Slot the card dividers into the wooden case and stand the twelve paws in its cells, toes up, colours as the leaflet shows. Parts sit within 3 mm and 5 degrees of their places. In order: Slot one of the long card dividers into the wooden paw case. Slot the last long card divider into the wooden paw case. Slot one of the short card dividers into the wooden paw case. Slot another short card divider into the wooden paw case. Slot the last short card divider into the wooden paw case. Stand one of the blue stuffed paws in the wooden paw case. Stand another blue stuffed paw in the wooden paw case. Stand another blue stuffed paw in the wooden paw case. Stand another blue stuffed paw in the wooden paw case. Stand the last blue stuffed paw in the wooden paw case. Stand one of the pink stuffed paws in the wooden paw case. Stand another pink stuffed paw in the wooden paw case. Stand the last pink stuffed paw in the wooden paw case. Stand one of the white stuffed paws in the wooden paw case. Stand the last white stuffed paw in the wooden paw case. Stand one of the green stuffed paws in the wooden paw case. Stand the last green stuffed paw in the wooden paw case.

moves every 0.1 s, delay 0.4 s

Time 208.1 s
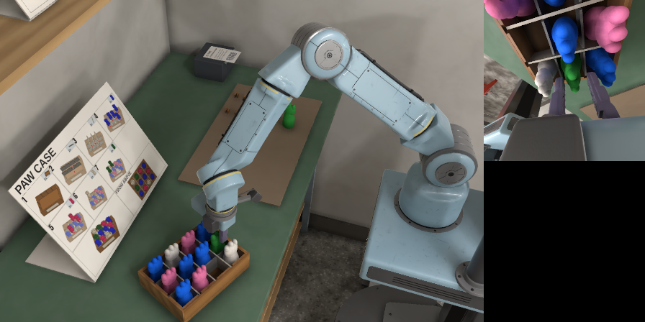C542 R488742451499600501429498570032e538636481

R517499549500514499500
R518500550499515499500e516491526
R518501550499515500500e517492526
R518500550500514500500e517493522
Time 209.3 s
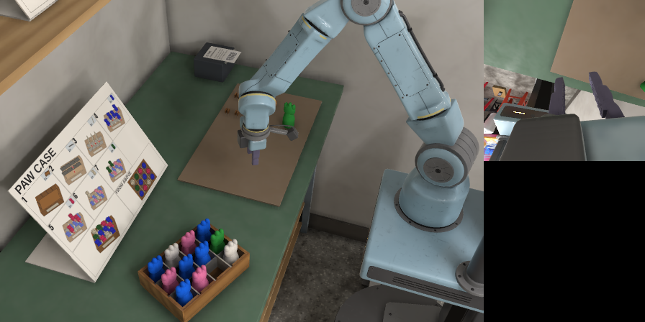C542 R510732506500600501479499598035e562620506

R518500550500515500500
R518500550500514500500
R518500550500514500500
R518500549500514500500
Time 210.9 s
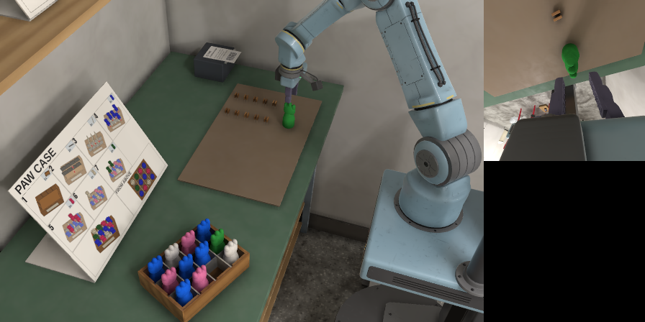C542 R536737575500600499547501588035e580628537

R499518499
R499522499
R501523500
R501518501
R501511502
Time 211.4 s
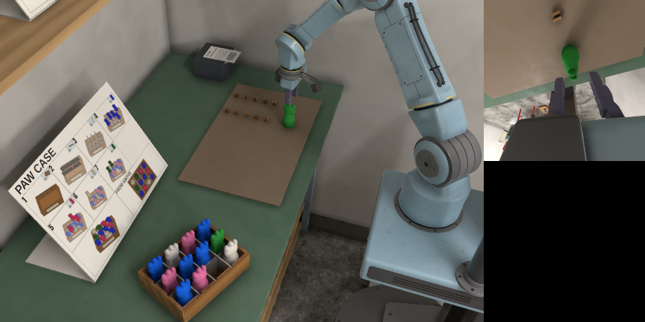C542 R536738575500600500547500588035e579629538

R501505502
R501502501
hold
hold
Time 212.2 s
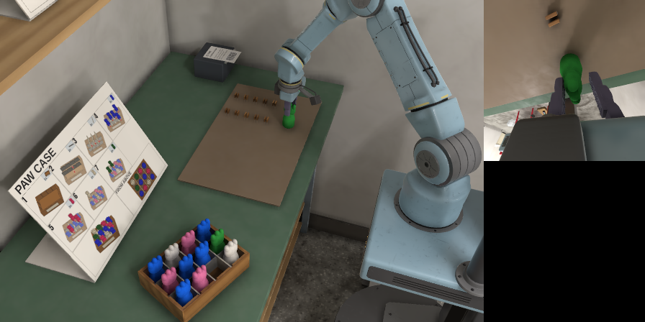C542 R537749576500600500547500588035e576635542

hold
R500500500500500500495
hold
hold
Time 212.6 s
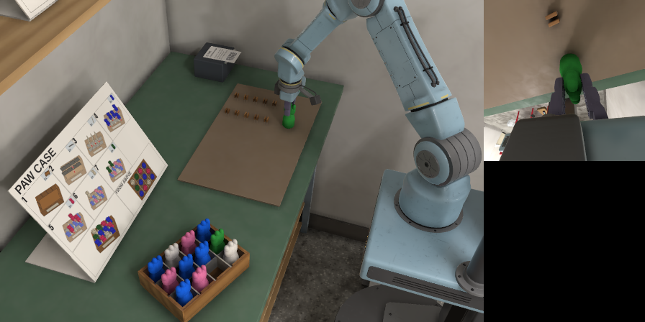C542 R537749576500600500547500588023e576635542

R500493500
R500484500
R499470499
R498460496500499500500
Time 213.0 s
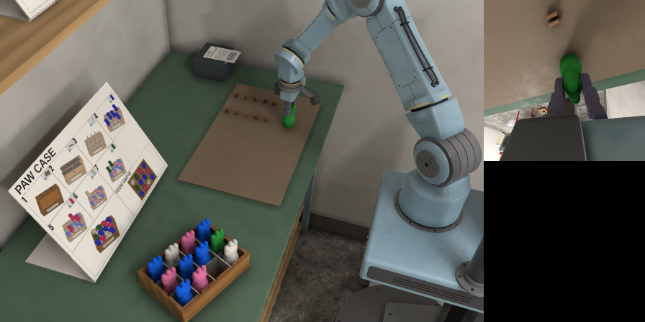C542 R537749576500600500547500588023e576635542

R496453487500496500500
R493454477500494500500
R489465465500491499500
R486479455499488499500
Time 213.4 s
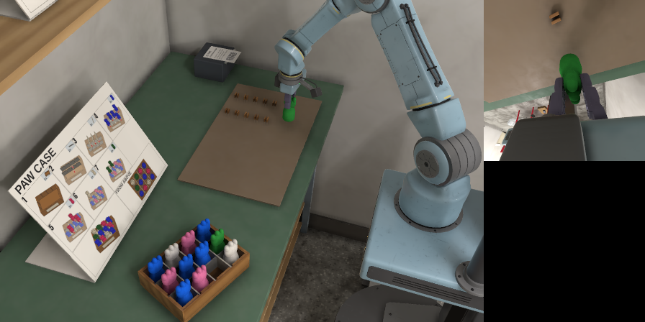C542 R536740575500600500546500589023e578631539

R483491449499487500500
R483497448500487500500
R482500448500486500500e493493482
R482500448500486500500e493495484
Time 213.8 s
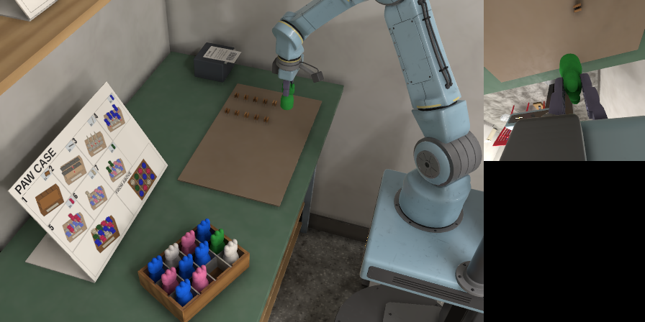C542 R532723563500600501536499593023e582620527

R483500447500486500500
R483500447500487500500
R483500447499487500500
R483500448499486500500
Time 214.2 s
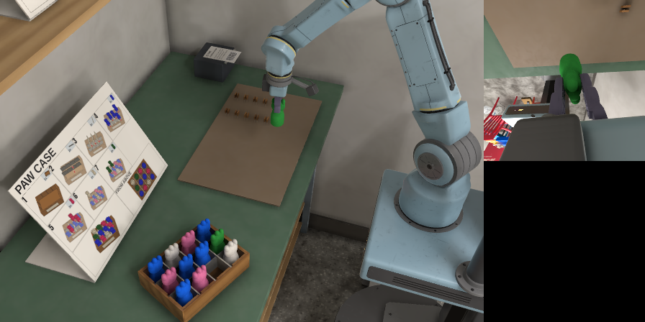C542 R524721541500600501516499599023e580615517

R483500448500486500500
R483500448500487500500
R483500447500487500500
R482500447500486500500
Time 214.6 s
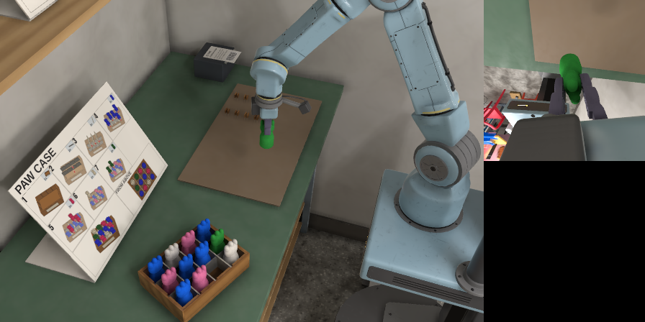C542 R516721518500600500496500600023e575614509

R482500447500486500500
R483500448499486500500
R483500448499487500500
R483500447500487500500
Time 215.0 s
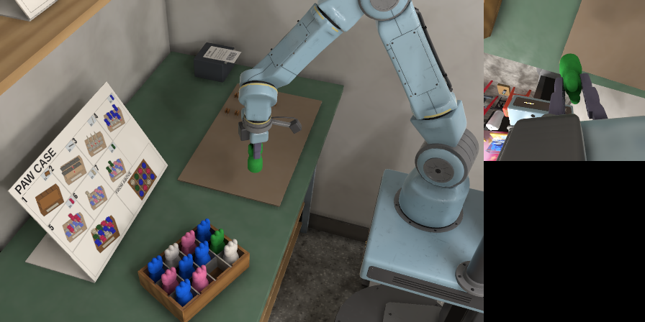C542 R508721495500600501475499597023e568614501

R483500446500486500500e479512482
R483500448500486500500
R483500449500487500500
R483500447500487501500
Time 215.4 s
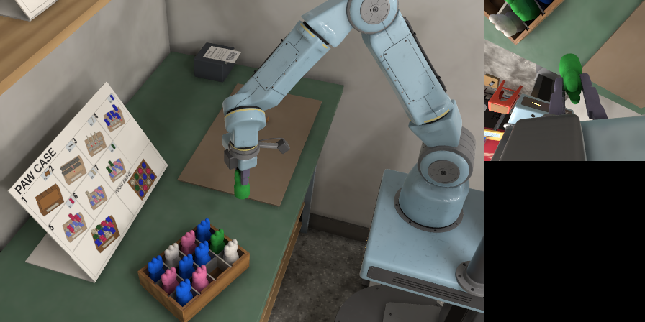C542 R500721472500600500456500590023e560617493

R485500452500488501500
R487501461499489500500
R491505474499493500500
R496508487500497500500
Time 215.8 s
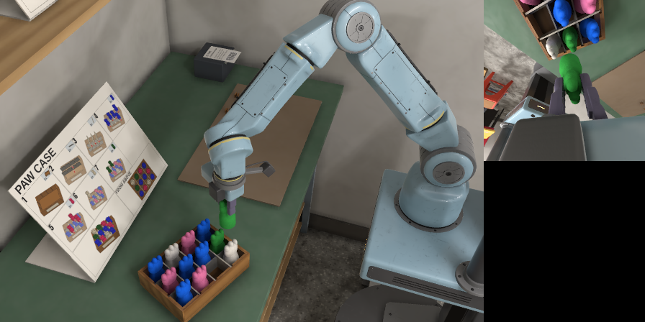C542 R492721449501600501438500578023e551623484

R499506496500499500500
hold
hold
hold
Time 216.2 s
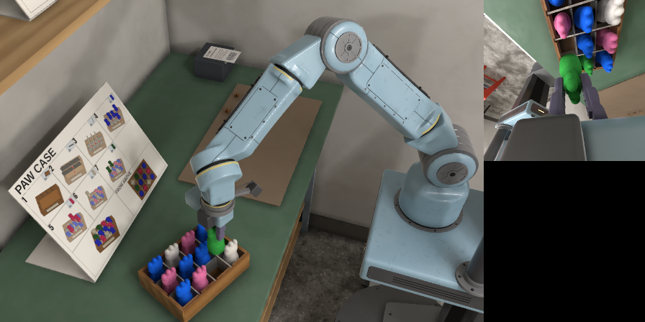C542 R487723434500600500428500569023e544629476

R501505500500501501500
R501512500
R501521500501501501500
R500529500
R501533500
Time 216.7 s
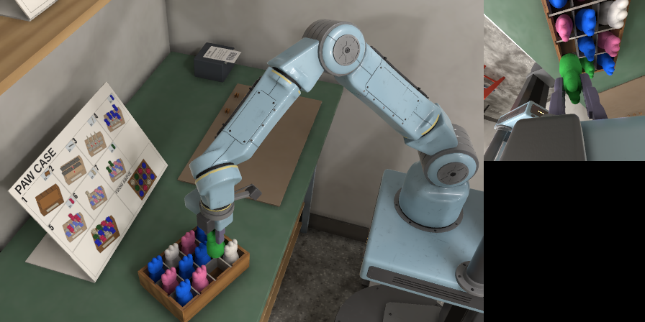C542 R487724434500600500427500569023e542630475

R500533500
R500527500
R500523500
R500518501
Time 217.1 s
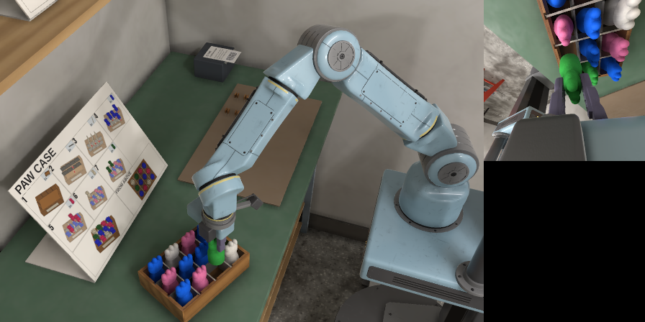C542 R487732434499600501429498570023e540633473

R500512500e494508501
R500505500
hold
R500500500
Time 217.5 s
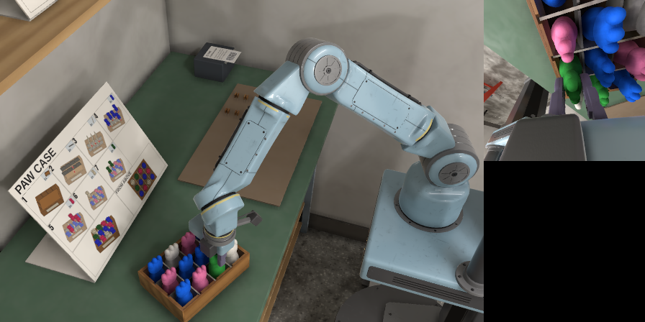C542 R487745434499600501429498570023e535639472

hold
R500500500500500500510
R500500500500500500509
hold
hold
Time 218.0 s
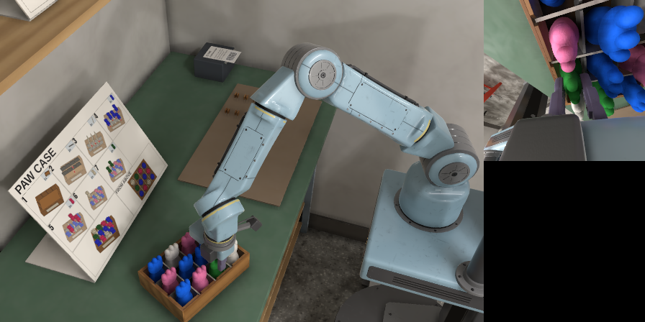C542 R487748434499600501429498570023e533642472

hold
R501499499
R502497499
R502492499
R500484499500500500540
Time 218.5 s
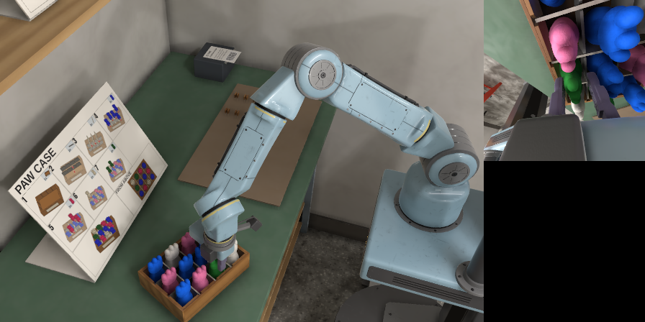C542 R487748434499600501429498570032e533642472

R500471500
R500458502
R502452508
R503455516
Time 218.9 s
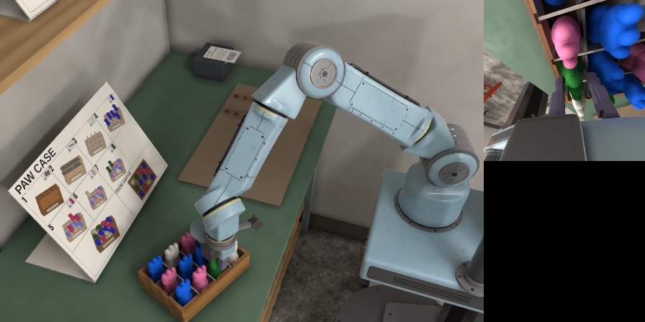C542 R488746433499600501429498570032e534640472

R506467532
R509482546
R510493554499501499500
R510498554
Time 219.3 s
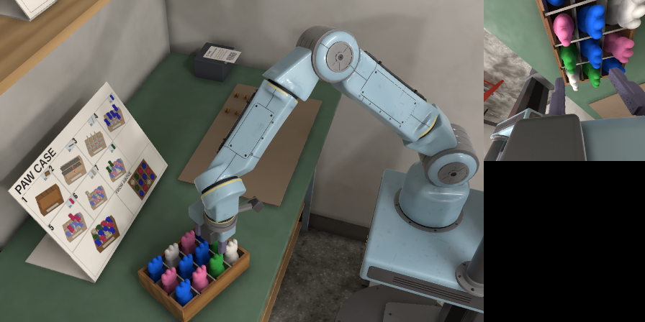C542 R488730435499600501429498570069e541632474

R509500551500500499500e514494530
R508501546
R506501535
R504500520
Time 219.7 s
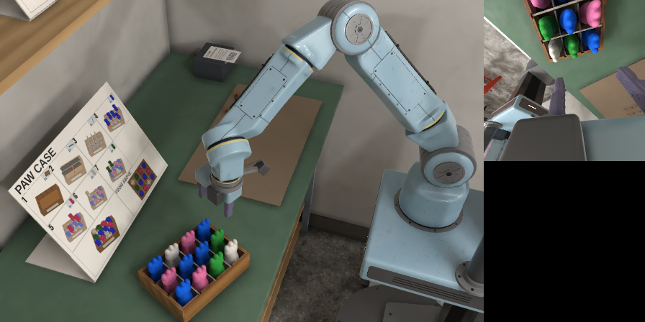C542 R492720453499600501429499570072e551623485

R502500509
hold
R500500500
hold
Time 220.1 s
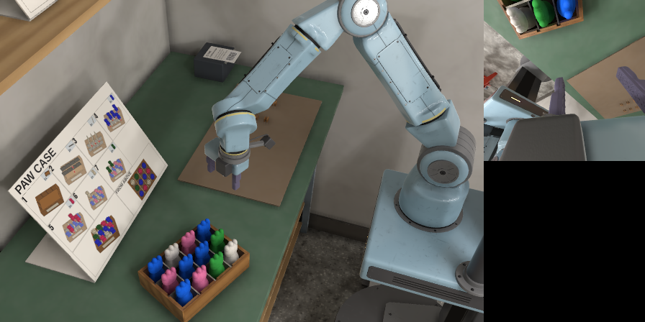C542 R496721472500600500429500570072e556621496

hold
hold
hold
hold
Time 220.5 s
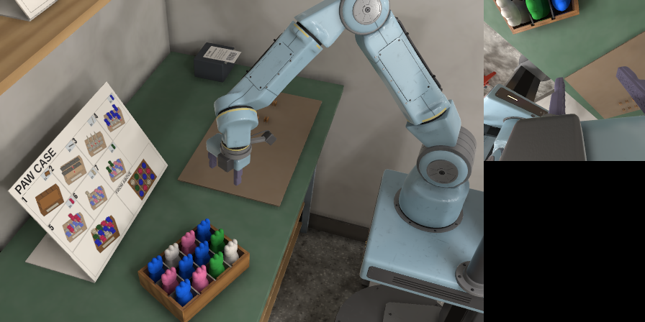C542 R496720474500600500429499570072e557620497

hold
hold
hold
hold
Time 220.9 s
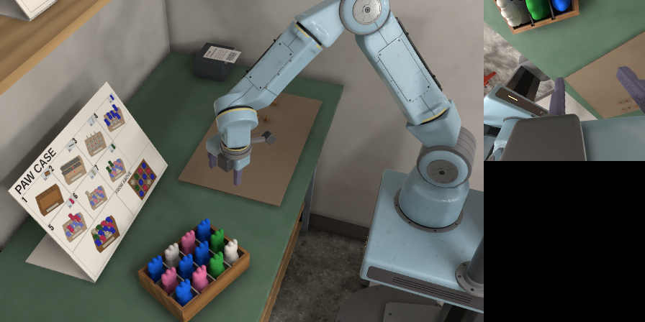C542 R496720474500600500429499570072e557620497

hold
hold
hold
hold
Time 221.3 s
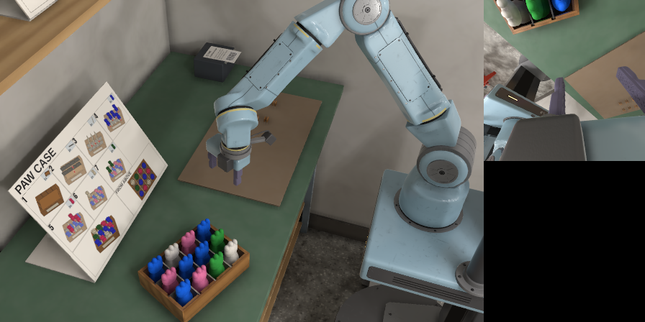C542 R496720474500600500429499570072e557620497

done
